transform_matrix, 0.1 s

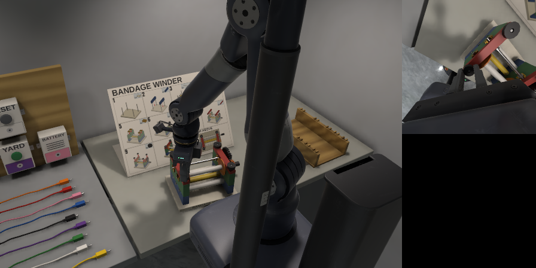R 297 118 134, 0 0 -100, 80 -60 0, 25. Base. Camera -409 462 851, 71 -39 -59, -46 -89 4
matrix: 0.603 0.798 0.002 0.297 0.798 -0.603 0.002 0.118 0.003 0.000 -1.000 0.134; gripper: 0.025
base: 0.000 0.000 0.000

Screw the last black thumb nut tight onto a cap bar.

matrix: 0.921 0.390 0.002 0.297 0.390 -0.921 0.000 0.117 0.002 0.001 -1.000 0.133; gripper: 0.021
